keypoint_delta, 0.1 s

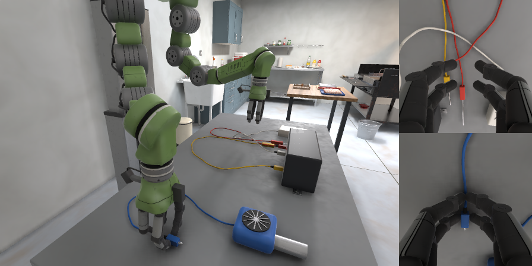R -78 361 323, 0 100 0, 40 0 92, 0, tips 18 -6 148, 18 7 149, -18 13 147, -18 -16 147. L 248 278 865, -3 100 1, 43 0 90, 25, tips 18 21 147, 18 -20 147, -18 -21 147, -18 21 147. Base. Camera 378, 0 37 93, 100 0 0

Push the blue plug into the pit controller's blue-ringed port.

R500502500500500500500500500t500528482i500460472m500462477r500538478 L500500499502500505498500497t500500500i500500500m500500500r500500500 B500500500
